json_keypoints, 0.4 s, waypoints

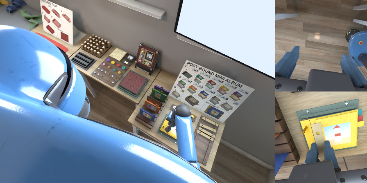R 388 -30 92, 0 0 -100, 1 -100 0, 17. L 258 698 200, 0 0 -100, 0 -100 0, 94. Base. Camera 85 35 938, 40 25 -88, 54 -84 0
{"right": {"points": [387.7, -30.4, 212.2, 387.4, -11.9, 92.3, 387.8, -48.6, 92.2]}, "left": {"points": [257.9, 697.9, 320.2, 257.8, 640.8, 200.2, 257.8, 754.8, 200.2]}, "base": [0.0, 0.0, 0.000]}

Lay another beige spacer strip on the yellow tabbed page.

{"right": {"points": [386.9, -1.3, 207.2, 386.7, 8.9, 87.3, 386.9, -11.1, 87.2]}, "left": {"points": [257.9, 698.0, 320.3, 257.8, 641.0, 200.3, 257.8, 755.0, 200.3]}, "base": [0.6, -0.1, 0.001]}
